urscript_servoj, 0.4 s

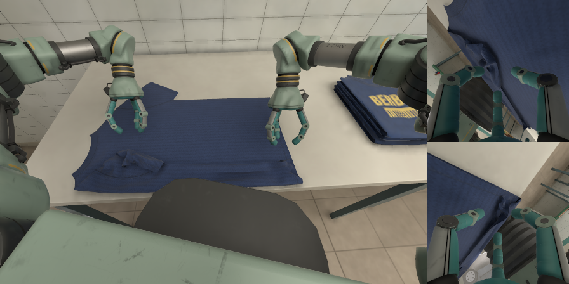R joints 99 17 -113 75 -98 128 -7, 442 -128 73, -58 -15 -80, -77 -21 60, 56, tips 0 -36 147, 31 18 147, -31 18 146. L joints 96 53 -106 85 -108 135 -3, 392 338 73, -61 -16 -78, 75 20 -63, 56, tips 0 36 147, 31 -18 147, -31 -18 147. Torso joints 265. Base. Head 11 54. Camera 98 16 490, 57 11 -82, 20 -98 0
servoj([1.7364, 0.2913, -1.9675, 1.3108, -1.7131, 2.2333, -0.1239]) # right
rq_move(155) # right
set_thumb([0.000, -0.036, 0.147]) # right
set_index([0.031, 0.018, 0.147]) # right
set_middle([-0.031, 0.018, 0.146]) # right
servoj([1.6834, 0.9272, -1.8526, 1.4908, -1.8814, 2.3647, -0.0551]) # left
rq_move(155) # left
set_thumb([0.000, 0.036, 0.147]) # left
set_index([0.031, -0.018, 0.147]) # left
set_middle([-0.031, -0.018, 0.147]) # left
set_torso([0.265])
set_base([0.000, 0.000, 0.0000])
set_head([0.1993, 0.9484])

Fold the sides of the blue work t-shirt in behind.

servoj([1.7442, 0.2900, -1.9625, 1.3072, -1.7178, 2.2265, -0.1193]) # right
servoj([1.6930, 0.9224, -1.8535, 1.4809, -1.8867, 2.3656, -0.0607]) # left
set_base([0.000, 0.000, -0.0003])
